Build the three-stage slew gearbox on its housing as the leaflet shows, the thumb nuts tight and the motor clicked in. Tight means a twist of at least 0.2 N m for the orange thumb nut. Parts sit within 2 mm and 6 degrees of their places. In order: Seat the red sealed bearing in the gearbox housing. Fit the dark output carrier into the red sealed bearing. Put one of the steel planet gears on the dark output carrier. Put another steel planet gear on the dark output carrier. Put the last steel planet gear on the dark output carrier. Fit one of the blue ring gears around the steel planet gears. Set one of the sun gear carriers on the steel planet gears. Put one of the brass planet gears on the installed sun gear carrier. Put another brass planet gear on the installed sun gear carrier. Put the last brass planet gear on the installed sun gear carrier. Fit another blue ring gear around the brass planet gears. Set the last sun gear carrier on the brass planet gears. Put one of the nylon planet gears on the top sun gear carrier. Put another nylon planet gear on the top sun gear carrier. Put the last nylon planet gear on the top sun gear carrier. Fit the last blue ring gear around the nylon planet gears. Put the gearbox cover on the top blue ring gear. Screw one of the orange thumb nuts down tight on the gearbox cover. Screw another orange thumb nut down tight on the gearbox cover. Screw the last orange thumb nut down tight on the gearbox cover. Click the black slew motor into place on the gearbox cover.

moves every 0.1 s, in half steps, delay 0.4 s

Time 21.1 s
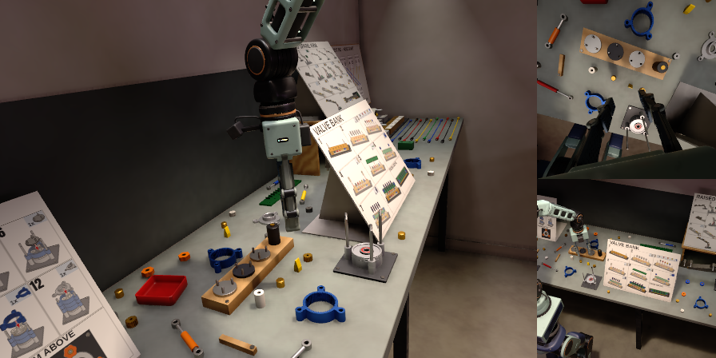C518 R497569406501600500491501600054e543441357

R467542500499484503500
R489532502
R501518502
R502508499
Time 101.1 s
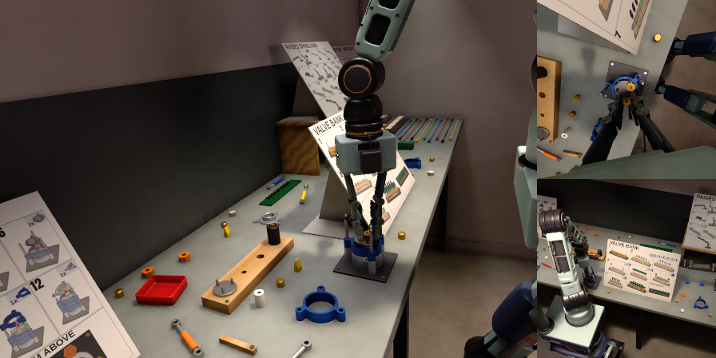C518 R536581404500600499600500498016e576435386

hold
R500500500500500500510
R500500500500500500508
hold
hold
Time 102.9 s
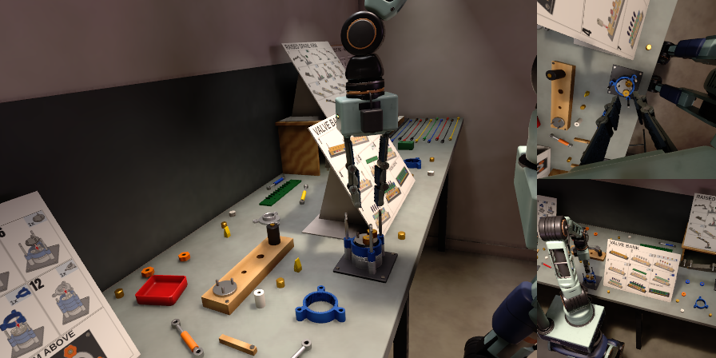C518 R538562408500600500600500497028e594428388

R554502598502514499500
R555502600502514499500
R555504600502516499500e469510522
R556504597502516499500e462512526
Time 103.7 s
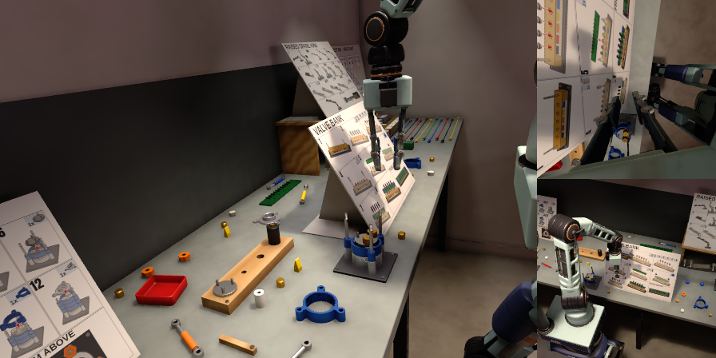C518 R561561448499600499597500477028e594429397

R556502597502516499500
R556502597502518499500
R556502597502518499500
R552504595502516499500
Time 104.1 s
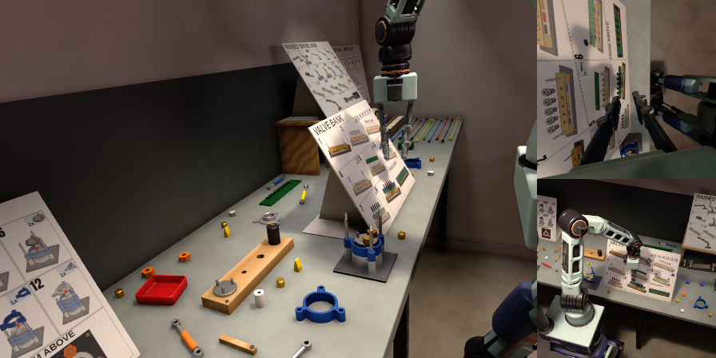C518 R572561470499600499594500465028e586433407

R554504598502516499500
R553504597503514501500
R552504595503514501500
R547514584503514501500
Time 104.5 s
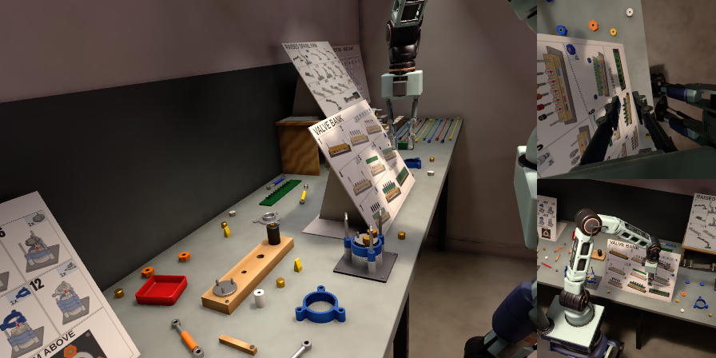C518 R584562490499600499588500453028e581439421

R541532573502512499500
R529564550502510499500e499556559
R516592530503510501500e494558551
R506596513503508501500
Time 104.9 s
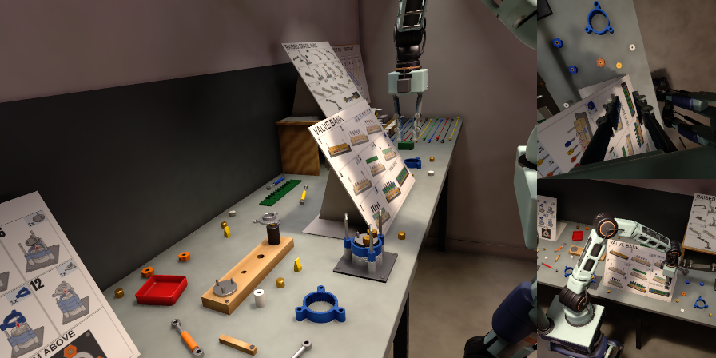C518 R596562511499600499582500443028e581449438

R501584502503506501500
R499560498
R499538498502502499500
R499518498
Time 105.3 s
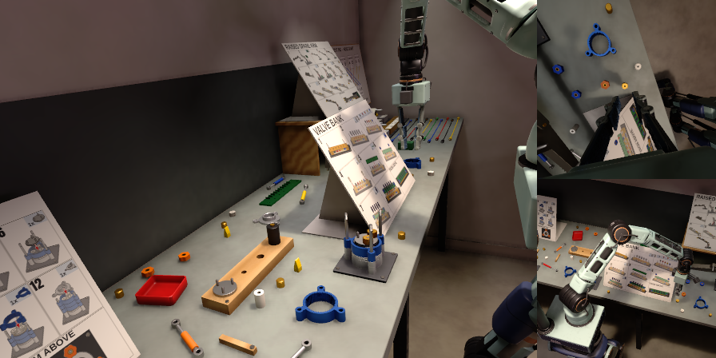C518 R602575523499600499577500437028e582461451

R499508498
hold
R500502500
hold
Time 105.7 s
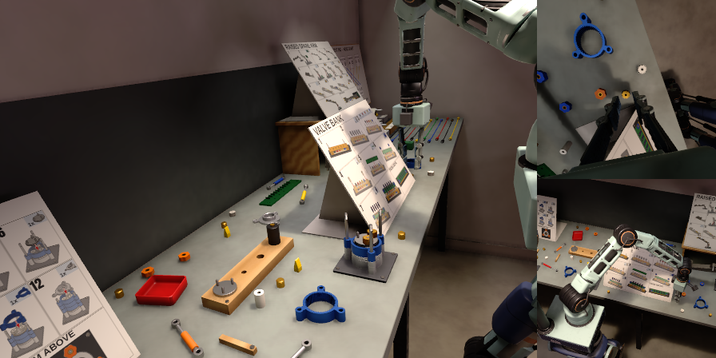C518 R603589524499600500575500434028e581468456

hold
hold
R501506502
R500516504
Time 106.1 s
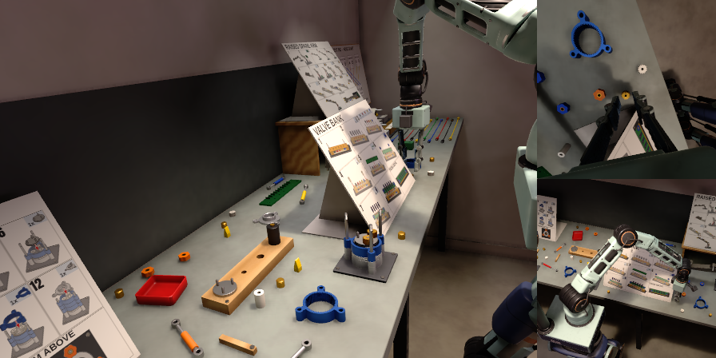C518 R602590524500600500575500434028e581469457

R500524504
R501526502
R500522500
R498514501
R498508501
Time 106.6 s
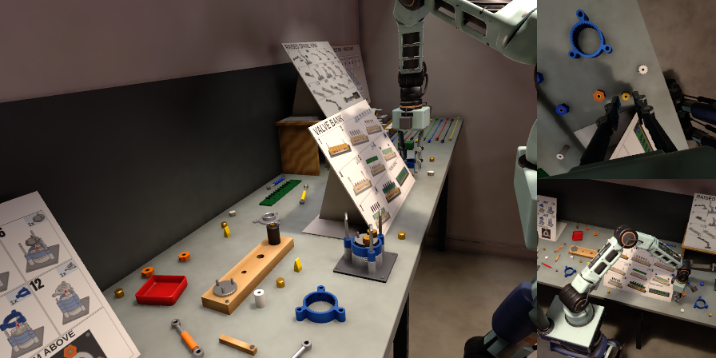C518 R603592524500600500575500434028e581470457

hold
hold
R502500499500500500472
hold
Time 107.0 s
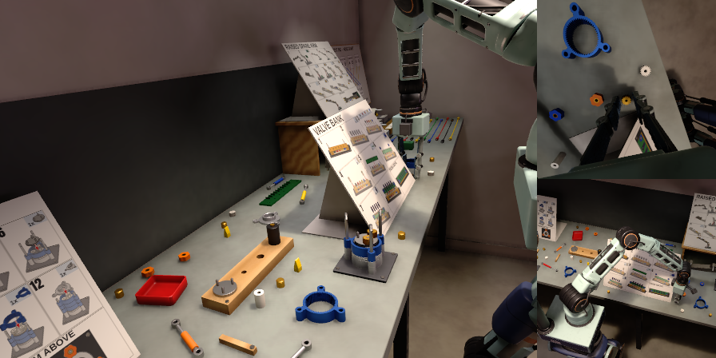C518 R603596524500600500575500434028e581472459

hold
hold
hold
hold
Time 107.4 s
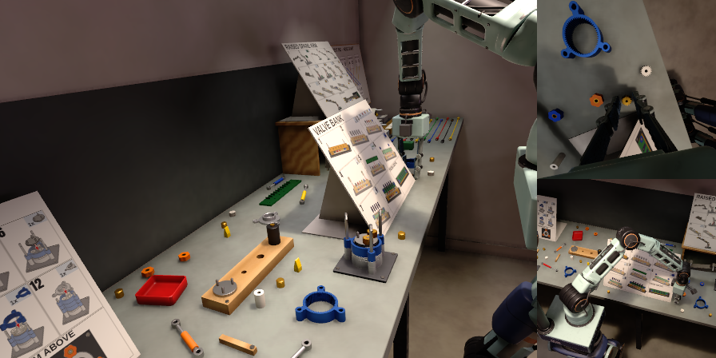C518 R603597524500600500575500434027e581473459

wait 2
R500484500
R500464500
R498436501500496500500
R497416499500490500500
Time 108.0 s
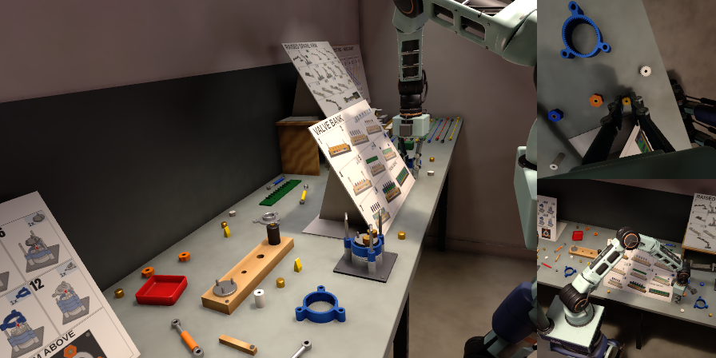C518 R603597524500600500575500434016e581473459

R496402493498484501500
R491400482498478501500
R476412461499472498500
R462428439499470498500
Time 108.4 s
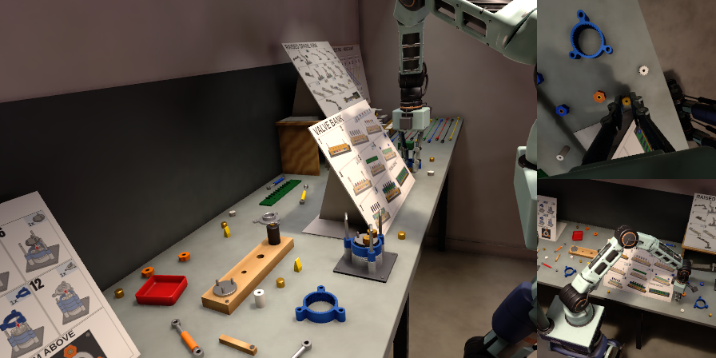C518 R603589524499600500576501435016e582468457

R452452424499468498500e489442426
R447472415497466499500e492450427
R445486412497464499500e499454430
R448494412497464499500e505462436
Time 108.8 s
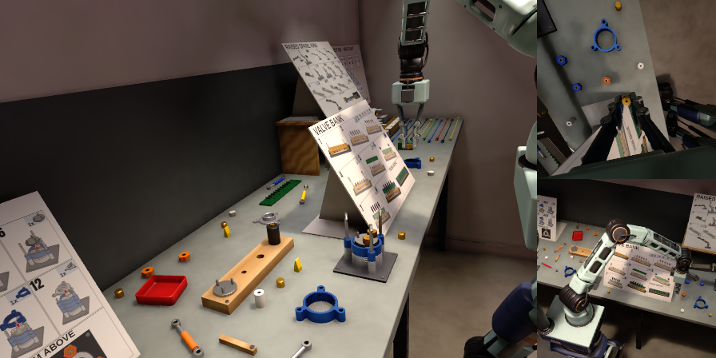C518 R600569520499600500585501448016e583455446

R449498419498464501500e508466441
R450498420500462500500
R450498420499462498500
R451498422497464499500
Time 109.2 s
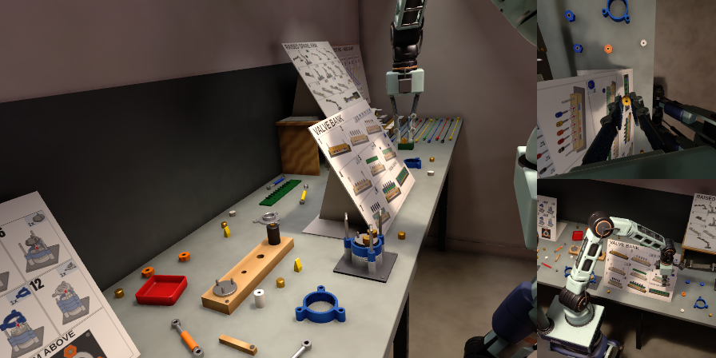C518 R589562502500600500596500471016e582443430

R452498424498464501500
R452498424498464501500
R451498422497464499500
R451498422499464498500
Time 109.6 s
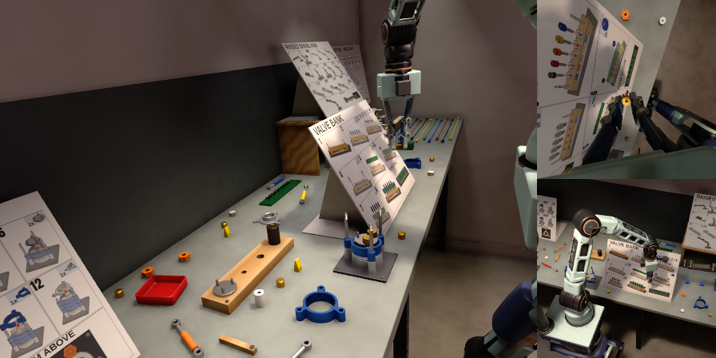C518 R579561485500600501600500499016e585436417

R451498422500464500500
R452498419498464501500
R451498417498464501500
R446500413498464501500
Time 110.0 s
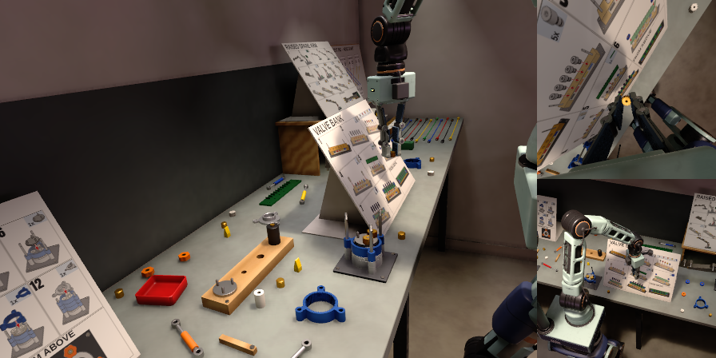C518 R568561468500600500597500526016e589432407

R445498412498464501500
R444498410497464499500
R443500408498466501500
R445504407498470501500
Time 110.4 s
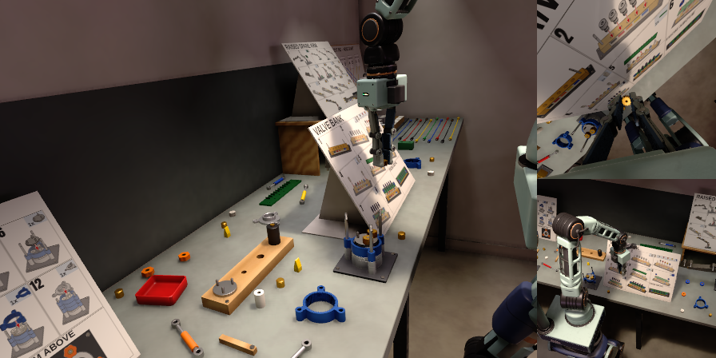C518 R558560451500600501586500551016e594429400

R443508406498472501500
R445516412498474501500
R457530430498480501500
R470542452498486501500
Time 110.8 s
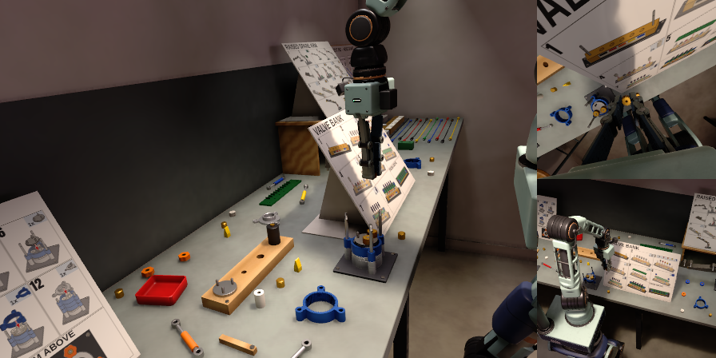C518 R546560432500600501570499572016e595428395

R485540476498492501500
R497530495498498501500
R503518501
R501508502
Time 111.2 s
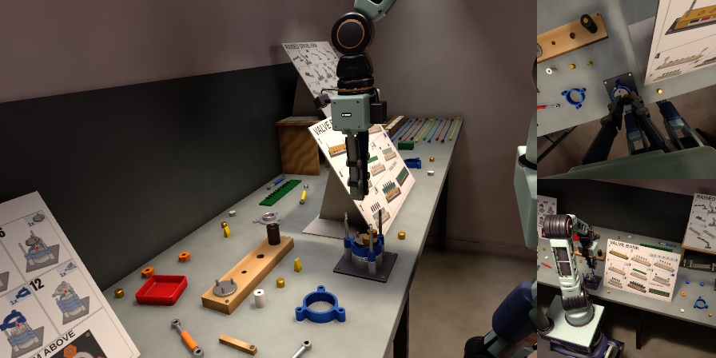C518 R535564413501600501555499584016e589430391

R500502500
hold
hold
hold
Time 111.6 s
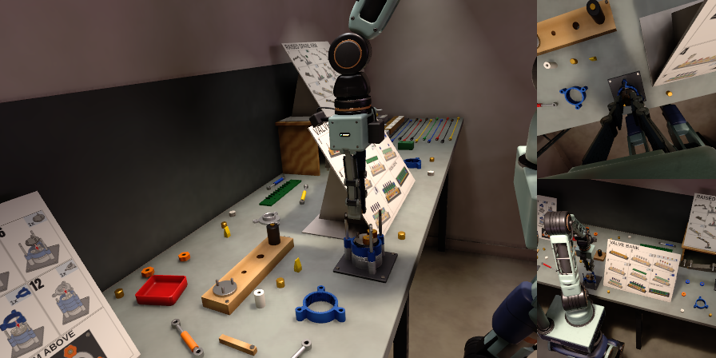C518 R533571410500600500552500585016e583432391

hold
R499516503
R499530503
R498536501
R500534500
R502528499
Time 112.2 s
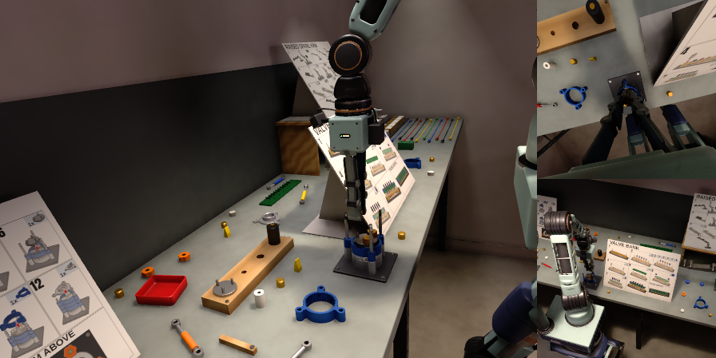C518 R533571410500600500552500585016e583432391

R500520500
R500518500
R500516500
R502510499
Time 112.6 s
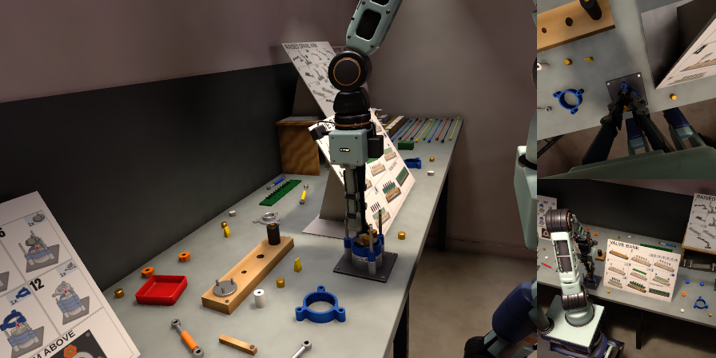C518 R533578411500600500552500585016e576435393

hold
R500502500
hold
R500502500500500500510
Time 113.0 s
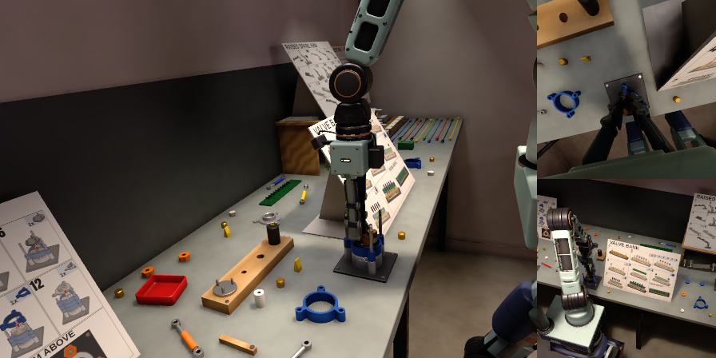C518 R533582411500600500552500585016e572437393

R500502500500500500508
hold
hold
hold
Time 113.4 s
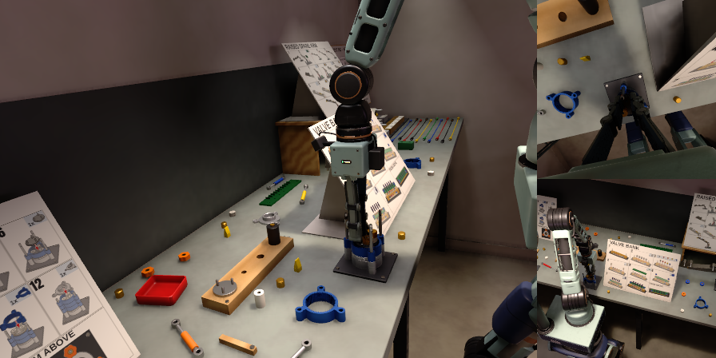C518 R533583411500600500552500585016e572437394

hold
hold
hold
hold
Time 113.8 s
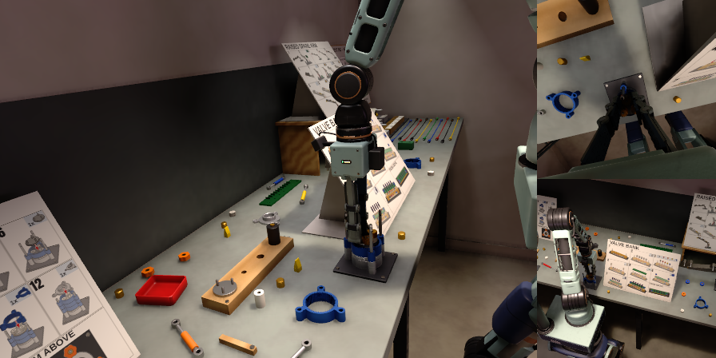C518 R533583411500600500552500585026e572437394

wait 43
R499484498
R499464498
R500438500
R497422499500500500540
R489430486500502500540
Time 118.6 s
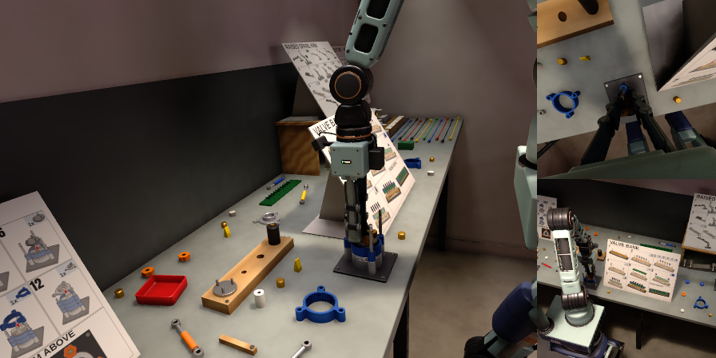C518 R533583411500600500552500585024e572437394

R478452469500504500540
R460486443499506498540
R447514422499508498500
R439534413500510500500
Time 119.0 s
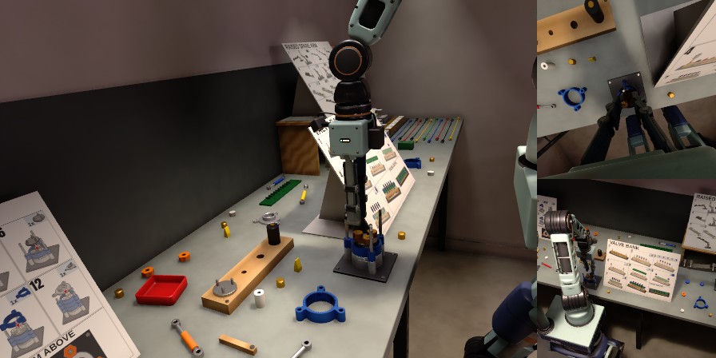C518 R533571410500600500552500585025e583432391

R439542410500512500500e435530456
R443552416500512500500
R448562424498512501500
R461570444498510501500
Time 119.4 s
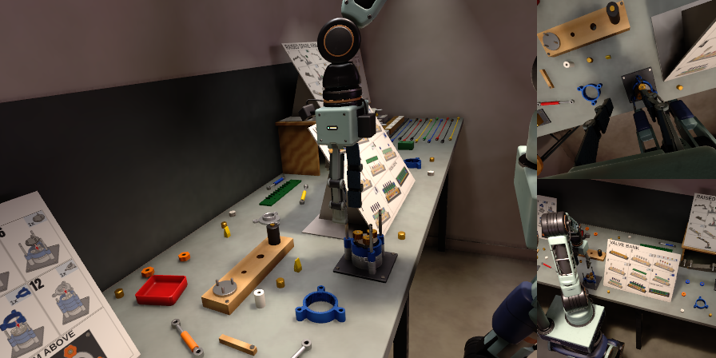C518 R525566400500600500556500583069e582432387

R475570464499506503500
R488556481
R497536495
R501518502
